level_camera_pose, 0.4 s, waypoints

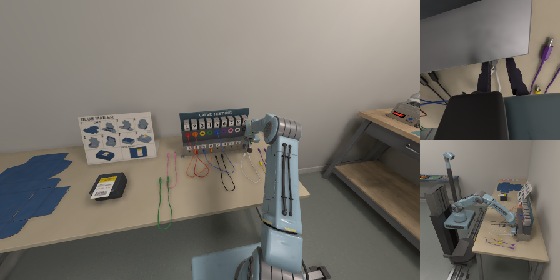R 240 618 736, -4 96 26, 99 0 17, 26. Base. Camera 672, 0 61 79, 100 0 0
R560654434496596526599500517026 B500500500

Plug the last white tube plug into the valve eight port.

R559651429501595532600499499026
